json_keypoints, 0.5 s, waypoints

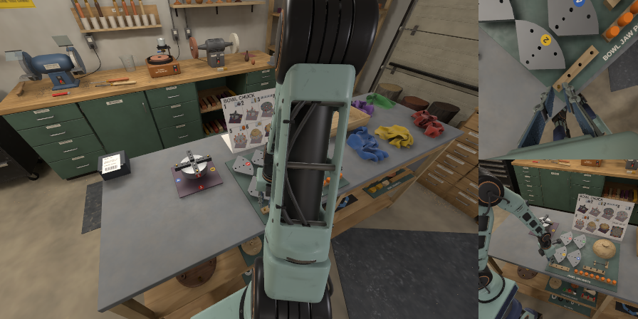R 345 -185 73, 8 -4 -100, -51 -86 -1, 23. Base. Camera -5 99 716, 66 -31 -68, -43 -90 0
{"arm": {"points": [335.3, -180.1, 192.4, 356.0, -166.4, 73.1, 334.4, -203.0, 72.7]}, "base": [0.0, 0.0, 0.000]}

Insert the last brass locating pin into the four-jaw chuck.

{"arm": {"points": [336.4, -179.8, 165.8, 356.9, -166.3, 46.4, 335.2, -203.0, 46.2]}}
